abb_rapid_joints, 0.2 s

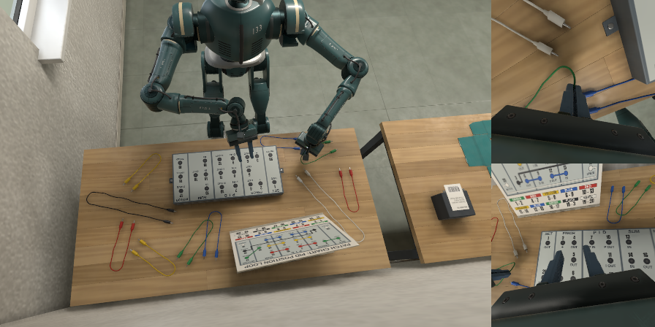R joints 85 24 -85 103 49 -79 70, 548 -21 198, 63 12 -77, 20 -98 1, 38. L joints 76 49 -91 90 81 -77 1, 497 260 46, 2 -2 -100, -67 -75 0, 3. Torso joints 370. Base. Camera 948 -109 1243, -33 8 -94, 11 99 4
T_ROB_R: MoveAbsJ [84.7,24.0,-85.2,103.3,48.6,-78.8,69.6], vmax, fine, tool0;
T_ROB_R: g_MoveTo 37.7;
T_ROB_L: MoveAbsJ [76.5,48.9,-90.9,90.5,81.1,-77.2,0.7], vmax, fine, tool0;
T_ROB_L: g_MoveTo 3.2;
Set_torso [370.3];
Set_base [0.0,0.0,0.0];

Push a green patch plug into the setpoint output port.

T_ROB_L: MoveAbsJ [78.6,53.0,-88.1,93.5,83.2,-79.5,8.4], vmax, fine, tool0;
T_ROB_L: g_MoveTo 5.7;
Set_base [0.0,0.1,0.0];
